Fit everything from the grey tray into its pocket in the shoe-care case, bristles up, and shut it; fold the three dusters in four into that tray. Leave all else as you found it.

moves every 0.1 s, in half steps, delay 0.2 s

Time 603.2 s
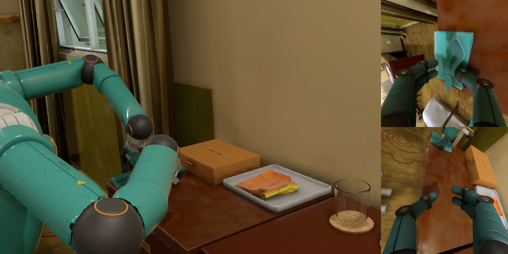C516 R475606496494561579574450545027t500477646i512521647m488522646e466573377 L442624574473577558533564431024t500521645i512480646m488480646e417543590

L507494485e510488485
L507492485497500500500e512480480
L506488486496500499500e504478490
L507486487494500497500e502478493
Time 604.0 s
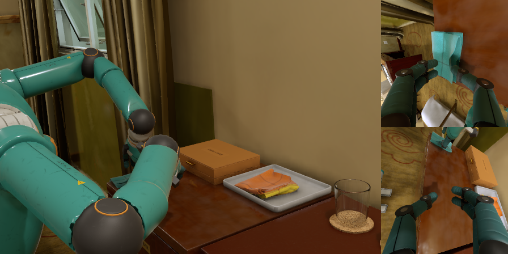C516 R475606496494561579574450545027t500477646i512521647m488522646e466573377 L445621568474579555534561428024t500521645i512480646m488480646e419538587

L503492494
L501494496497498500500
hold
hold
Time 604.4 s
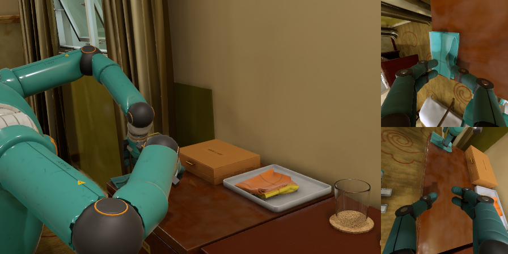C516 R475606496494561579574450545027t500477646i512521647m488522646e466573377 L445618567476582551535557426024t500521645i512480646m488480646e418536588

hold
L499498504496500499500t500509500i500491500m500491500
L496494510492500494500t500518500i500483500m500483500
L491490517483500491500t500521500i500479500m500479500
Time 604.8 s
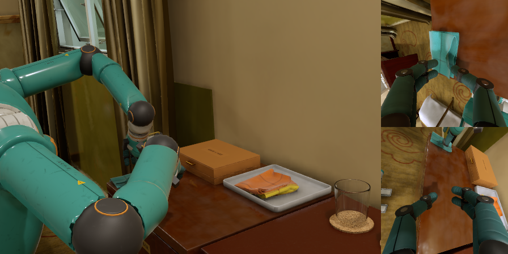C516 R475606496494561579574450545027t500477646i512521647m488522646e466573377 L446618566475583550536556425024t500521645i512480646m488480646e417536588

L487486524478502488500t500515500
L482484531472502485500
L482482534469500485500
L482482534468500487500
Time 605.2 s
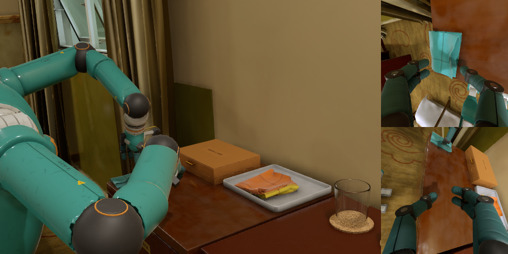C516 R475606496494561579574450545027t500477646i512521647m488522646e466573377 L444616569481589541538545419063t500541645i512461647m488460647e410534596

L482484534469500485500
L484490532469500485500
L482496531468500487500
L482502531469500488500
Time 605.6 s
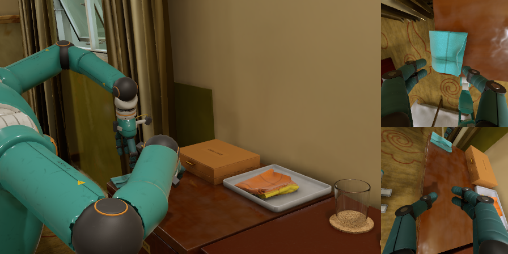C516 R475606496494561579574450545027t500477646i512521647m488522646e466573377 L441612576491598519542521412069t500544645i512458646m488457646e390532609

L484504529469500485500
L484506529469500485500
L485508531469500485500
L485508531469500485500
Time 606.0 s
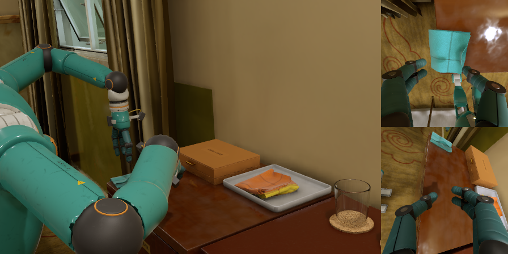C516 R475606496494561579574450545027t500477646i512521647m488522646e466573377 L437612582502600496542496410069t500544645i512457646m488457646e372534617

L485508531469500485500
L484510529471500487500
L484510529468500487500
L484508529468500487500
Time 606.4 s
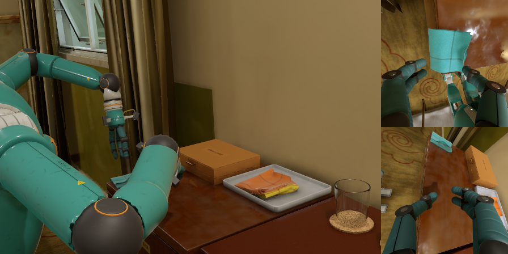C516 R475606496494561579574450545027t500477646i512521647m488522646e466573377 L434614588513596474540471413069t500544645i512457646m488457646e357537619

L485510531469500485500e467510501
L487512527469500485500e477512500
L488514525469500485500e484516501
L490520521469500485500
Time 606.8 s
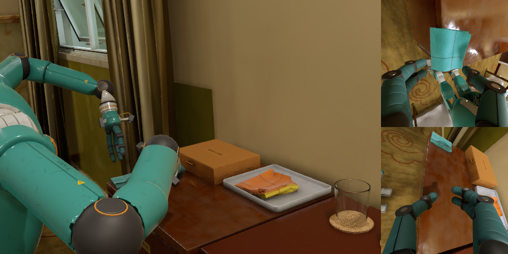C516 R475606496494561579574450545027t500477646i512521647m488522646e466573377 L431615594522585453536448423069t500544645i512457646m488457646e348540619

L491522517469500485500
L494526514469500485500
L496530513469500485500
L497530511469500485500
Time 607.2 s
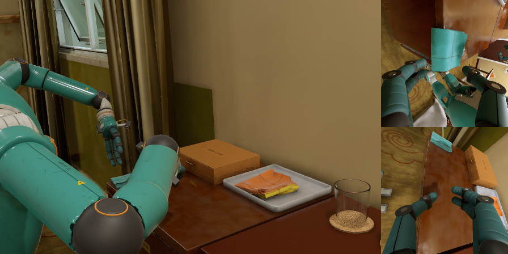C516 R475606496494561579574450545027t500477646i512521647m488522646e466573377 L429619598531569435530428437069t500544645i512457646m488457646e346545620

L496530510469500485500
L496530510469500485500
L496532510469500485500
L498534507469500485500
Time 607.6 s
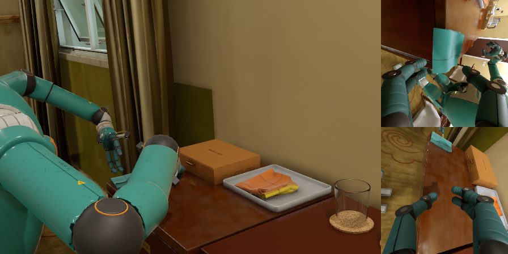C516 R475606496494561579574450545027t500477646i512521647m488522646e466573377 L429625600537549421521413456069t500544645i512457646m488457646e349556621

L500536503469500485500
L503540494471500487500
L507542487475500488500
L507534487480500491500
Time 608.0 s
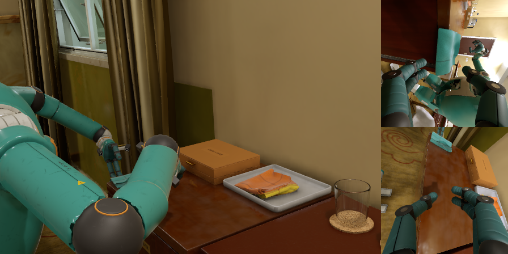C516 R475606496494561579574450545027t500477646i512521647m488522646e466573377 L428631602541525412511403477069t500544645i512457646m488457646e355571619

L506522492489500494500
L503510494494500497500
hold
hold
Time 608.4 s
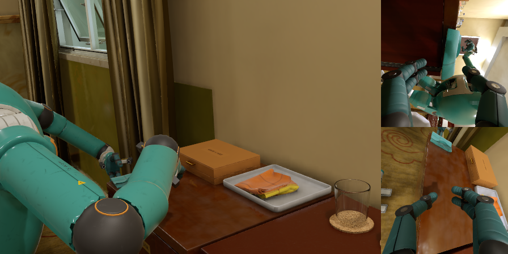C516 R475606496494561579574450545027t500477646i512521647m488522646e466573377 L429638600542509410504400492069t500544645i512457646m488457646e362584615

hold
L501500499
L503498494
L504498493
L506498492
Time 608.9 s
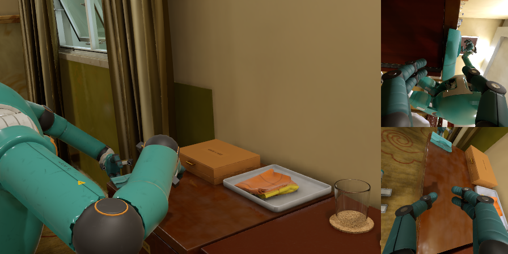C516 R475606496494561579574450545027t500477646i512521647m488522646e466573377 L430638599542508410503400492069t500544645i512457646m488457646e362585615

L504498490
L504496490e500488503
L504498490
L506498489
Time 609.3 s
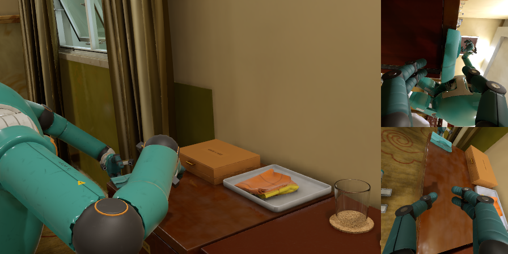C516 R475606496494561579574450545027t500477646i512521647m488522646e466573377 L431638598542508410503400492069t500544645i512457646m488457646e361584615

L506498489501498501500
L504496490
L504498490500500500500
L504498490
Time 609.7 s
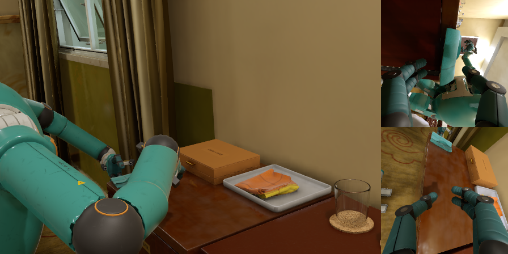C516 R475607496494561579574450545027t500477646i512521647m488522646e466573377 L432637595543509410504400492069t500544645i512457646m488457646e361583616

L506498492
L506498492
L506498489
L504496490
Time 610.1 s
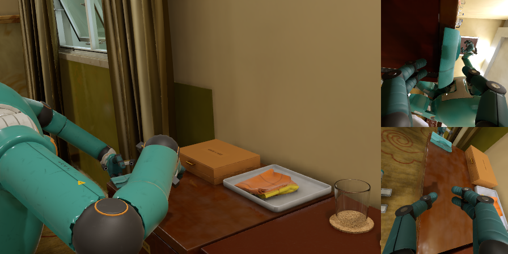C516 R475606496494561579574450545027t500477646i512521647m488522646e466573377 L433637593543509410504400492069t500544645i512457646m488457646e361582616

L504494490
L504494493
L501492496
L501490499
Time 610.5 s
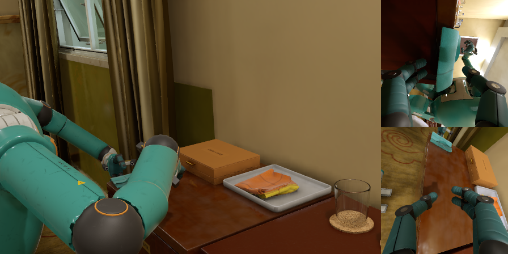C516 R475606496494561579574450545027t500477646i512521647m488522646e466573377 L434636591543509410504400492069t500544645i512457646m488457646e360581616

L501488499
L500488500
L500488500
L500488500
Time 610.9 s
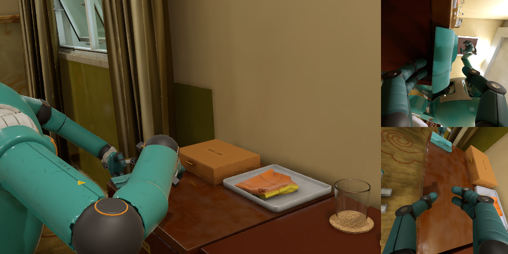C516 R475606496494561579574450545027t500477646i512521647m488522646e466573377 L434634590543509410504400492069t500544645i512457646m488457646e359580617

L500488500
L500488500
L500488500
L500490500
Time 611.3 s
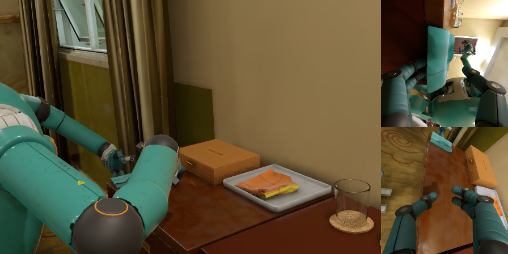C516 R475606496494561579574450545027t500477646i512521647m488522646e466573377 L434631590543509410504400492069t500544645i512457646m488457646e358578617

L500490500
L500490500
L500492503
L500496503
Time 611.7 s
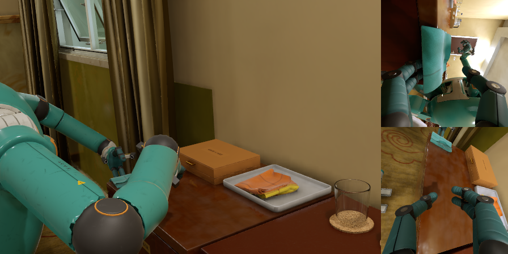C516 R475606496494561579574450545027t500477646i512521647m488522646e466573377 L434629590543509410504400492069t500544645i512457646m488457646e357576618

L500498500
hold
hold
hold
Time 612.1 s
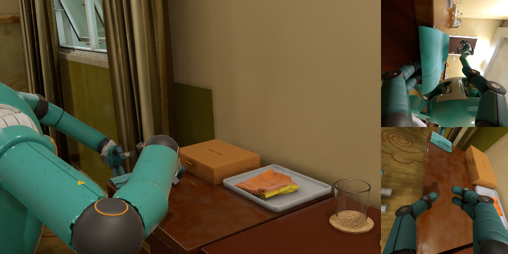C516 R475606496494561579574450545027t500477646i512521647m488522646e466573377 L434628590543509410504400492069t500544645i512457646m488457646e357576618

L500502500t500496500i500503500m500504500
L500502500501500501500t500495500i500505500m500505500
Lt500495500i500505500m500505500
L499502501t500495500i500505500m500505500
Lt500495500i500505500m500505500
L500502500t500495500i500505500m500505500
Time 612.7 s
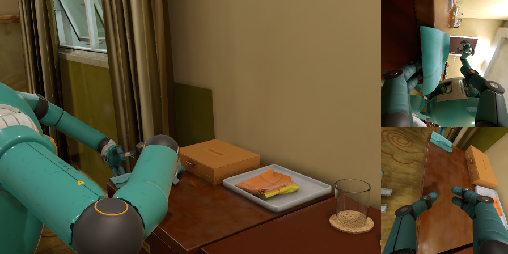C516 R475606496494561579574450545027t500477646i512521647m488522646e466573377 L434628590543509410504400492061t500540645i512461646m488461646e357575618

L501502499t500495500i500505500m500505500
Lt500495500i500505500m500505500
L500502500t500495500i500505500m500505500
Lt500495500i500505500m500505500
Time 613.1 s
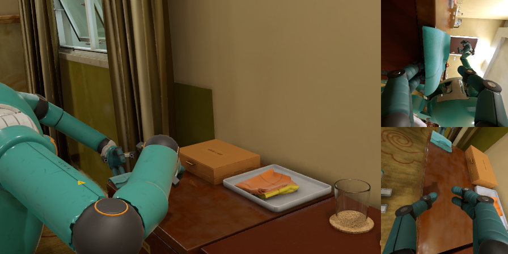C516 R475606496494561579574450545027t500477646i512521647m488522646e466573377 L434629590543509410504400492050t500534645i512466647m488467646e357576618

Lt500495500i500505500m500505500
Lt500495500i500505500m500505500
Lt500495500i500505500m500505500
Lt500495500i500505500m500505500
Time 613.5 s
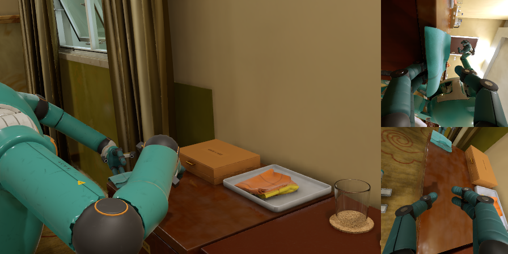C516 R475606496494561579574450545027t500477646i512521647m488522646e466573377 L434629590543509410504400492039t500528645i512472647m488472646e357576618

Lt500495500i500505500m500505500
Lt500495500i500505500m500505500
Lt500495500i500505500m500505500
Lt500495500i500505500m500505500
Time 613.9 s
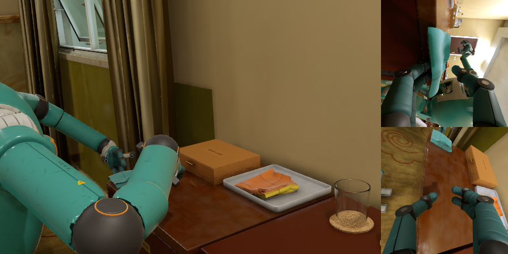C516 R475606496494561579574450545027t500477646i512521647m488522646e466573377 L434629590543509410504400492027t500522645i512478647m488478646e357576618

Lt500495500i500505500m500505500
Lt500495500i500505500m500505500
Lt500495500i500505500m500505500
Lt500495500i500505500m500505500
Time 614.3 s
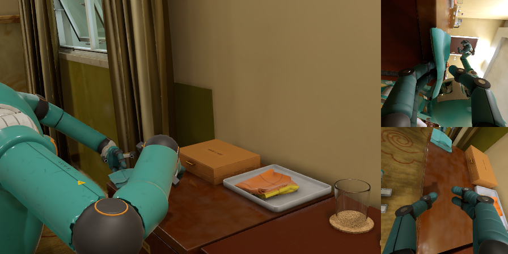C516 R475606496494561579574450545027t500477646i512521647m488522646e466573377 L434629590543509410504400492015t500516645i512484647m488484646e357576618

Lt500495500i500505500m500505500
Lt500495500i500505500m500505500
Lt500495500i500505500m500505500
Lt500495500i500506500m500506500
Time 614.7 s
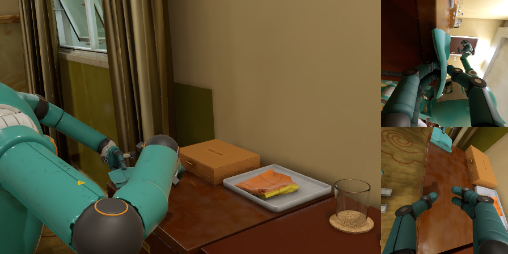C516 R475606496494561579574450545027t500477646i512521647m488522646e466573377 L434629590543509410504400492004t500510645i512489647m488489647e357576618

Li500507499m500507499
Lt500498499i500508499m500508499
Li500509498m500509498
Lt500491496i500507497m500507497
Lt500485494i500509495m500509495
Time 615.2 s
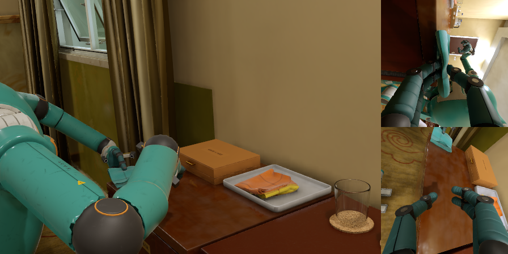C516 R475606496494561579574450545027t500477646i512521647m488522646e466573377 L434629590543509410504400492001t500510647i512492649m488492648e357576618

Lt500482492i500511494m500511494
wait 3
L500496500
L500492500
L501486499503498500500
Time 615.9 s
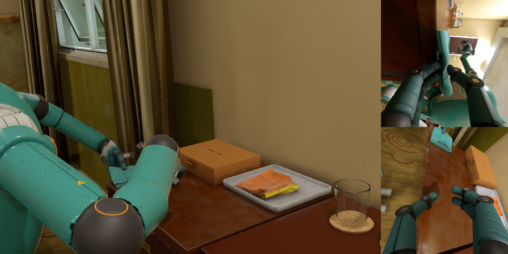C516 R475606496494561579574450545027t500477646i512521647m488522646e466573377 L434629590543509410504400492000t500510647i512492648m488492648e357576618

L501480499506498503500
L501474499506498503500e490466507
L503472497506498503500
L504472499506498503500
